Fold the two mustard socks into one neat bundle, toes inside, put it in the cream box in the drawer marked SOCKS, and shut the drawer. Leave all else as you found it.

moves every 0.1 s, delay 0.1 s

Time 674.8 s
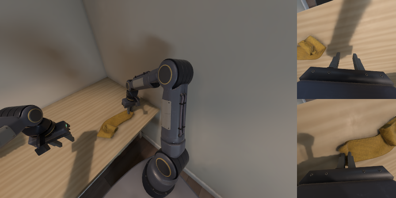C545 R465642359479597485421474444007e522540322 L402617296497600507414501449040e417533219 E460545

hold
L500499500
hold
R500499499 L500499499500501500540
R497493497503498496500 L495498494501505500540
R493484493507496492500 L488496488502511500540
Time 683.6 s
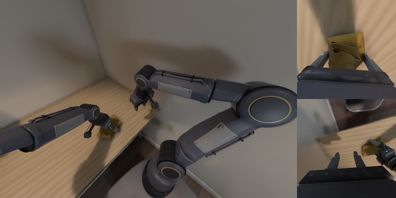C545 R488603340483597520424500435045e566539289 L437643330507598520408499538109e419543254 E460545

L501502498500500499460
L502502498500500499490
L502502498499500499490
L501502498499500498490
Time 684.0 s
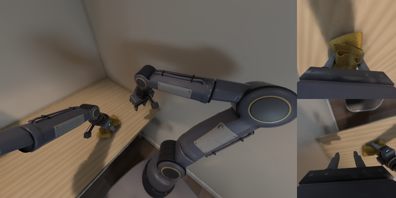C545 R488603340483597520424500435045e566539289 L437643330507598520408498538055e419543253 E460545

L501502498499500498490
L501502498499500499490
L501502498499500499490
L501502498500500499490
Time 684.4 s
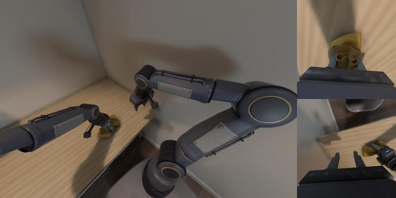C545 R488603340483597520424500435045e566539290 L437643330507598520408499538045e419543253 E460545

L501502498500500499490
L501502498500500499490
L501502498499500499490
L501502498499500500490
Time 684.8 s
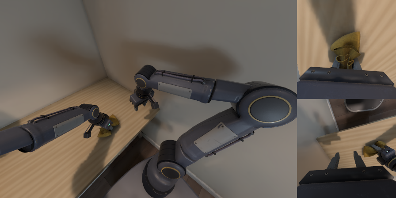C545 R488603340483597520424500435045e566539289 L437642330508598520408499538028e419543253 E460545

L501502498499500500490
L502502498500500499490
L501502498500500499490
L501502498500500500492
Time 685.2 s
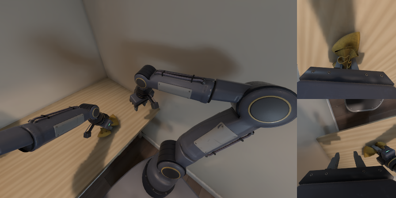C545 R488603340483597520424500435045e566539289 L437642330508598520408499538016e419543253 E460545

L501495498499500500492
L501483498499500499492
L500470499
L498461497500499500500
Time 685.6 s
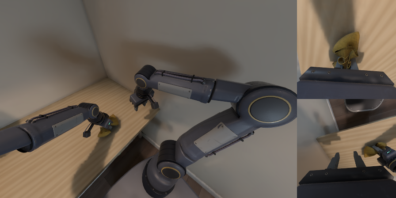C545 R488603339483597520424500435045e566539289 L437640329508598519408500539015e419542252 E460545

L491460489500495500500
L481462478500489500500
L471468468500484500500
L464475461500481500500
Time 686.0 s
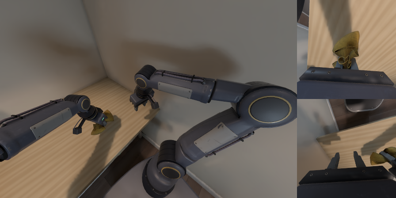C545 R488603339483597520424500435045e566540289 L433623325506598520405500531015e419537241 E460545

R490499499500501504500 L460480456500479500500
R476499500499502510500 L459481455500478500500
R459498501498502516500 L459482455499478500500
R442497502497503523500 L459482455499477500500
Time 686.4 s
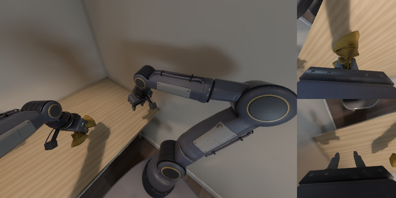C545 R483603340477595519423494436045e564539290 L416614307500598522400500502015e419533220 E460545

R434497503497504527500 L460482456499478500500
R433496503497504528500 L461482457500479500500
R443495502498504525500 L467485463500482500500
R459496501498503519500 L477489473499486500500
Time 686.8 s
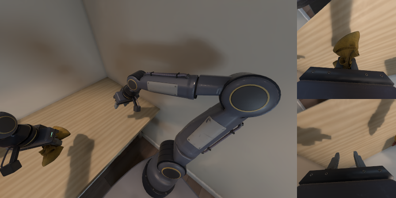C545 R456602341445582517428464441045e555535294 L399606289494598520405501470014e422532203 E460545

R476497501499502511500 L487493485499492501500
R491498501 L495497494500497501500
R499499500500500502500
L501499499500499500500
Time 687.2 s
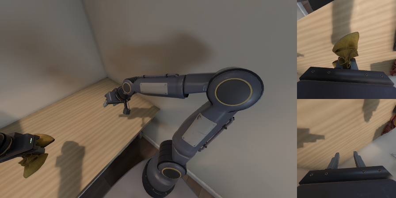C545 R444601342432571518433450444045e549534296 L392603281491598519409500458014e424533197 E460545

hold
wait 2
L501500500
L501500501
hold
